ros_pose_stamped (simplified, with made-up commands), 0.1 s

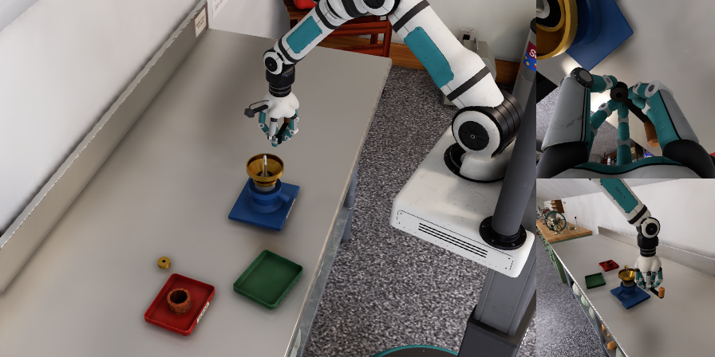R 627 -79 135, 0 0 -100, 23 -97 1, 28, tips 0 -33 145, 13 -2 143, 13 10 143, -13 10 144, -13 -2 142. Base. Camera -194 1241 1335, 41 -63 -66, -84 -55 0
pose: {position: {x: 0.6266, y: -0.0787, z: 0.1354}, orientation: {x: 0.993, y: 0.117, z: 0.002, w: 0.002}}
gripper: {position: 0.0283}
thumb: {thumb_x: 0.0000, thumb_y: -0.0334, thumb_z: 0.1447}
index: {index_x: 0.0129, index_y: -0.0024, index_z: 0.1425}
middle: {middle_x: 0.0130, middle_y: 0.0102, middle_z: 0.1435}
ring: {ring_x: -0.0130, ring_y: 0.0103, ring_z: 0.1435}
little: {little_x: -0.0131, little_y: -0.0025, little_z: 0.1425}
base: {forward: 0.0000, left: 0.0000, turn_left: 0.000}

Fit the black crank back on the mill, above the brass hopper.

pose: {position: {x: 0.6150, y: -0.0427, z: 0.1702}, orientation: {x: 0.993, y: 0.122, z: 0.000, w: 0.000}}
gripper: {position: 0.0138}
thumb: {thumb_x: 0.0000, thumb_y: -0.0164, thumb_z: 0.1370}
index: {index_x: -0.0081, index_y: -0.0019, index_z: 0.1286}
middle: {middle_x: -0.0085, middle_y: -0.0023, middle_z: 0.1285}
ring: {ring_x: 0.0080, ring_y: -0.0027, ring_z: 0.1285}
little: {little_x: 0.0079, little_y: -0.0044, little_z: 0.1285}
base: {forward: -0.0001, left: -0.0001, turn_left: 0.000}
